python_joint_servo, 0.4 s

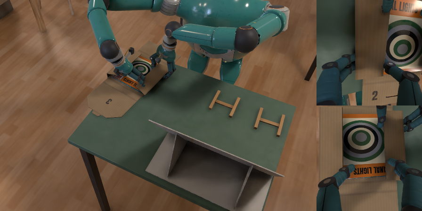R joints 111 89 -77 101 121 -95 -36, 443 -296 40, -36 18 -92, 27 96 8, 84, tips 0 -42 147, 12 51 147, -12 67 144. L joints 142 18 -89 100 -83 64 6, 352 -195 22, 9 -21 -97, -29 -94 17, 47, tips 0 34 144, 12 -30 146, -12 -29 145. Torso joints 304. Base. Camera 1352 143 1075, -59 -21 -78, -33 95 0
right.servo_j([1.945, 1.546, -1.345, 1.771, 2.104, -1.653, -0.635])
right.gripper.move(0.084)
right.move_thumb(0.000, -0.042, 0.147)
right.move_index(0.012, 0.051, 0.147)
right.move_middle(-0.012, 0.067, 0.144)
left.servo_j([2.482, 0.321, -1.561, 1.744, -1.453, 1.117, 0.096])
left.gripper.move(0.047)
left.move_thumb(0.000, 0.034, 0.144)
left.move_index(0.012, -0.030, 0.146)
left.move_middle(-0.012, -0.029, 0.145)
torso.move(0.304)
base.move(0.000, 0.000, 0.000)

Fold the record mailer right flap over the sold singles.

right.servo_j([1.938, 1.538, -1.360, 1.766, 2.084, -1.665, -0.620])
right.gripper.move(0.098)
right.move_thumb(0.000, -0.058, 0.146)
right.move_index(0.012, 0.060, 0.146)
right.move_middle(-0.012, 0.054, 0.147)
left.servo_j([2.483, 0.321, -1.561, 1.745, -1.454, 1.117, 0.096])
left.gripper.move(0.032)
left.move_thumb(0.000, 0.011, 0.138)
left.move_index(0.012, -0.004, 0.138)
left.move_middle(-0.012, -0.012, 0.141)
